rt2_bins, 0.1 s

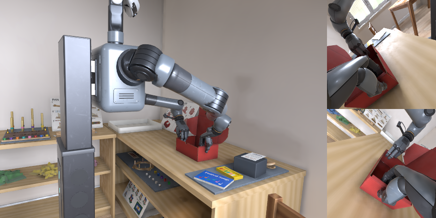R 595 36 822, 1 2 -100, 3 100 2, 3, tips 16 40 121, 25 59 123, 6 60 122, -14 42 57. L 574 255 823, -1 1 -100, 5 100 1, 3, tips 16 -34 123, 24 -54 122, 6 -53 124, -14 -43 56. Base. Camera -237 -895 1216, 50 86 -13, 87 -50 3

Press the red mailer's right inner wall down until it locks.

0 128 128 125 126 128 128 255 128 128 128 128 128 128 128 128 128 128 128 128 128 128 128 128 128 128 255 128 128 128 128 128 128 128 128 128 128 128 128 128 128 128
